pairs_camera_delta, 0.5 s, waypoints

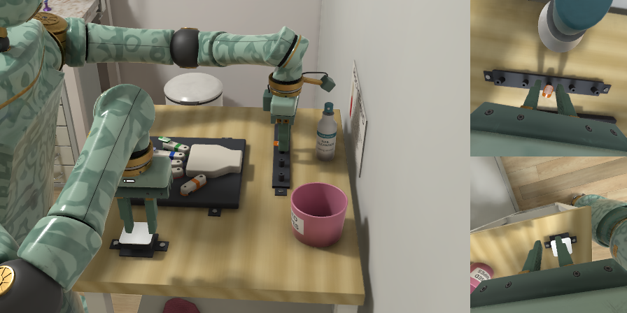R -152 109 946, 2 82 57, -100 -3 8, 27. L 106 -35 1258, 3 82 57, -19 57 -80, 30. Base. Camera 725, -2 -82 -57

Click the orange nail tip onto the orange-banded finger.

R: position x=+0 y=+0 z=+0 | L: position x=-1 y=+2 z=+1 rotation rx=+0.1 ry=+3.1 rz=+2.2 | base forward=+0 left=+0 turn_left=+0.0
